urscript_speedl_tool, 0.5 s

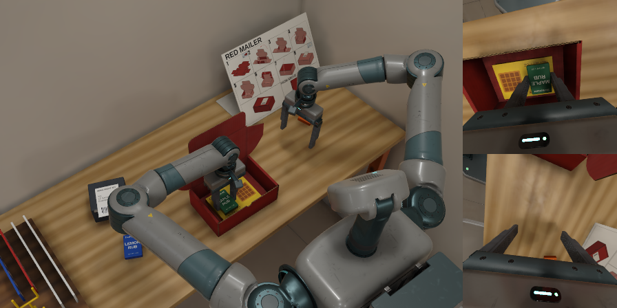R 236 1312 1169, -3 100 1, -73 -3 68, 116. L -19 1368 924, 0 100 0, -80 -1 -60, 56. Base. Camera 1413, 0 77 64, 100 0 0

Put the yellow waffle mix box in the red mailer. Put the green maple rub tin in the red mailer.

speedl(in_tool([-0.257, 0.103, 0.035, 0.04, 0.00, -0.20]), a=5) # right
rq_move(24) # right
speedl(in_tool([0.000, -0.002, 0.001, 0.00, 0.00, 0.00]), a=5) # left
rq_move(149) # left
set_base([0.000, 0.000, 0.000])
